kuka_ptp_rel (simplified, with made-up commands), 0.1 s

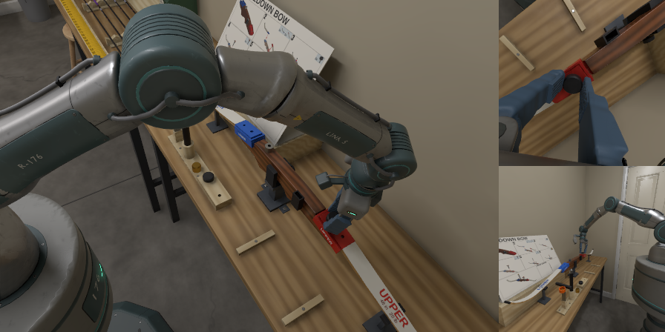R joints 3 55 71 13 59 22, 696 11 171, -7 20 -98, 55 82 13, 30. Torso joints 258. Base. Camera 389 -381 843, 17 63 -76, 97 -23 3

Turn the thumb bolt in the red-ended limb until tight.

PTP_REL {A1 0.21, A2 0.32, A3 -0.57, A4 -0.05, A5 0.24, A6 12.64}
GRIP(20.3)
